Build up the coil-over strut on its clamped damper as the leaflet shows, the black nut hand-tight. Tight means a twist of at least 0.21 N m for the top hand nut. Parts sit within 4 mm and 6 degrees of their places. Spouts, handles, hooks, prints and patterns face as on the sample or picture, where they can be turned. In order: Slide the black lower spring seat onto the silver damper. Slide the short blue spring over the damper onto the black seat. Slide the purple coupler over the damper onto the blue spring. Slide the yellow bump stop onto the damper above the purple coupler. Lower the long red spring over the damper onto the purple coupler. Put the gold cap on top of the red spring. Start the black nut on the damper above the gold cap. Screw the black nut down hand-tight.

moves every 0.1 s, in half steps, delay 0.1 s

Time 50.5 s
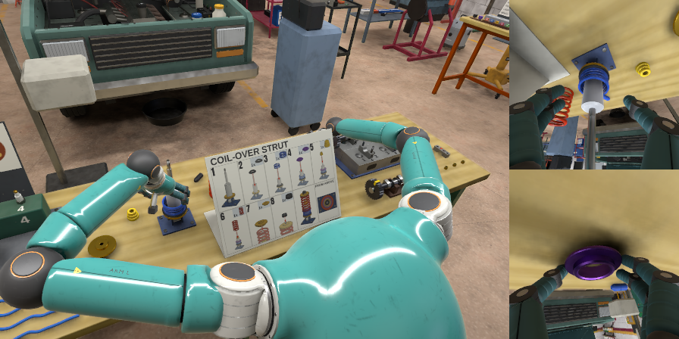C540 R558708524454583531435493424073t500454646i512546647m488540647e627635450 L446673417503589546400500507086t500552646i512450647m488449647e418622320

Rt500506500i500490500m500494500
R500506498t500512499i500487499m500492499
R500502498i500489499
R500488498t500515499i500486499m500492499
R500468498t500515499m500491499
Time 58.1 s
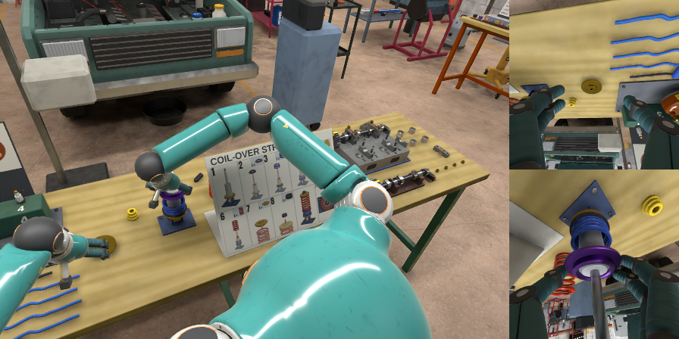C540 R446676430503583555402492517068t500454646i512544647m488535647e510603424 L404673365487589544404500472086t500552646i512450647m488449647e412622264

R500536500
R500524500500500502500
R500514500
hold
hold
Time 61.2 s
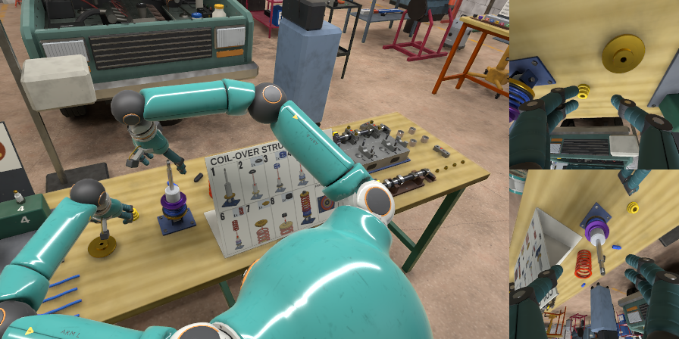C540 R447639422513594532409498542091t500445646i512553647m488554647e513591418 L408690412490589545402500479044t500532645i512471646m488470647e408641311

R527502583476524503500e528514547 L505530588t500499500i500499500m500499500
R528524593478522505500e533522554 L504526576502502500500t500501500m500499500
R531536595481522507500e534528558 L503518552502502500500
R530540593481522507500e533534554 L502510532
R528550589481522507500e531540548 L502502516
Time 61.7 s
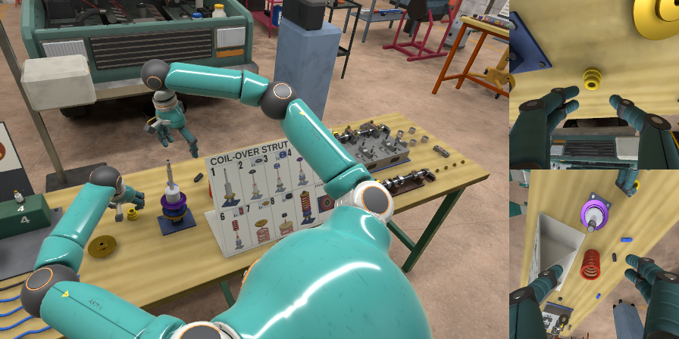C540 R454643443513599511419504559091t500445646i512553647m488554647e519596430 L409695429492589546402500481044t500531645i512471646m488470647e414645327

R527564579479522507500e528548547
R520574562479522509500e530546544
R514586545481522511500
R507576523485518508500
R503556508489514508500
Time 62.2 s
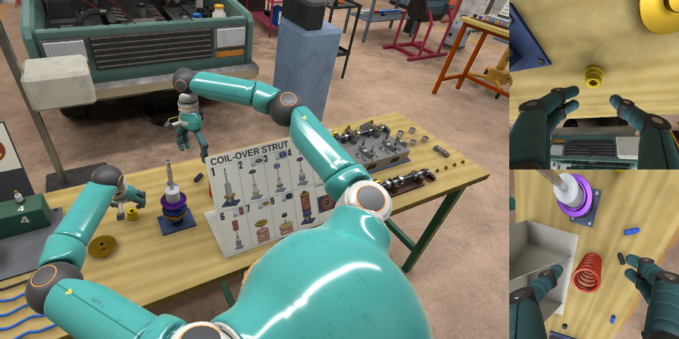C540 R460663460505599490432511573091t500445646i512553647m488554647e527608442 L409696431491588546402500481044t500531645i512470646m488470647e415645329

R500530500
hold
R500500500
L500502500
hold
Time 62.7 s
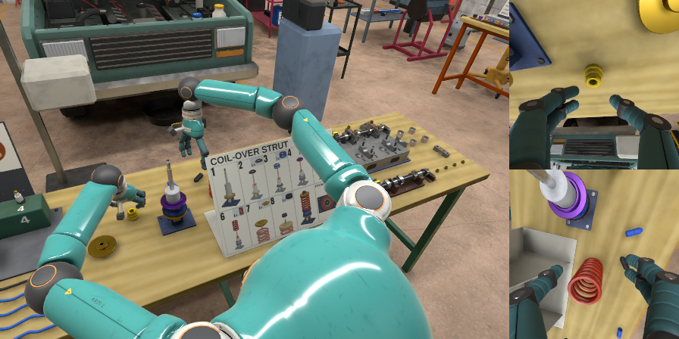C540 R460668460502599486435512575091t500445646i512553647m488554647e530612445 L409696431491588546402500481044t500531645i512470646m488470647e415645329

hold
L500518502
L501536504500502500500
L501546504
L498544502
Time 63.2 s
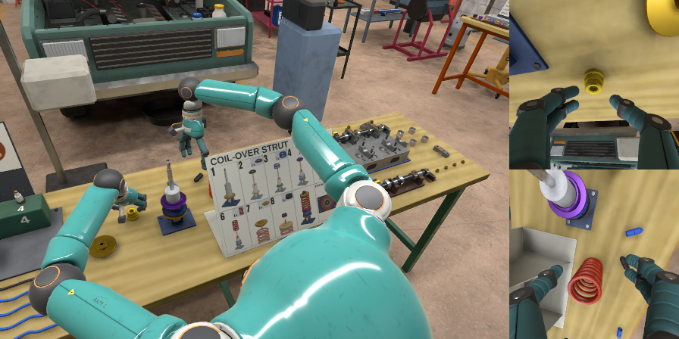C540 R460668460502599486435512575091t500445646i512553647m488554647e530613445 L410701431492588546402500482044t500531645i512470646m488470647e416647329

L500538500
L500528500
L500516498
hold
L500500500
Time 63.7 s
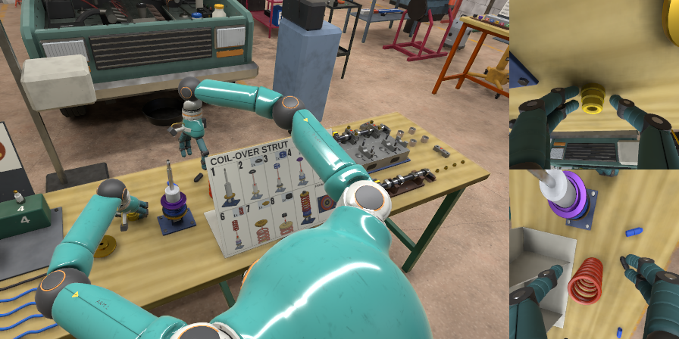C540 R460668460502599486435512575091t500445646i512553647m488554647e530613445 L410708431492588546402500482044t500531645i512470646m488470647e417651329

hold
Lt500496500i500504500m500504500
Lt500488500i500512500m500512500
Lm500512500
Lt500488500i500512500m500512500
Lt500499499i500501499m500500499
Lt500494497i500505497m500502498
